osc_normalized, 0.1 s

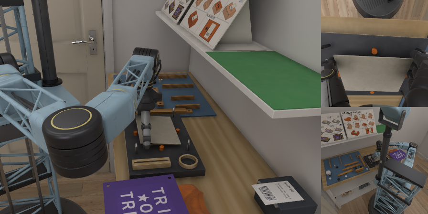R 262 434 54, -3 0 -100, -89 45 3, 152, tips 0 -112 163, 30 103 169, 0 108 166, -30 108 167. Base. Camera 1039 -95 621, -70 55 -45, 60 80 4

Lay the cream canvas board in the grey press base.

[-0.004, 0.001, -0.015, 0.026, -0.007, -0.001, -1.00, 0.000, 0.000, 0.000, 0.000, 0.000, 0.000, 0.000, 0.000, 0.000, 0.000, 0.000, 0.000, 0.000, 0.000, 0.000]
